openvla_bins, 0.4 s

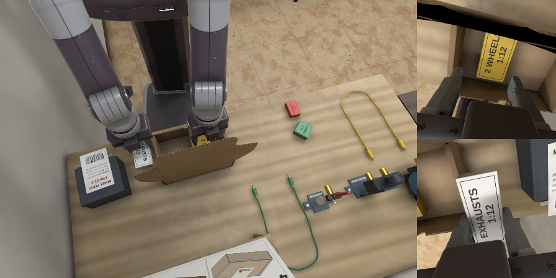R -190 15 647, -3 37 93, -96 26 -13, 44. L -4 -8 672, -2 38 92, -95 29 -14, 67. Base. Camera 729, 2 -37 -93

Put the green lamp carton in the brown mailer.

192 123 136 128 128 128 93 196 100 128 128 114 92 191 128 128 128
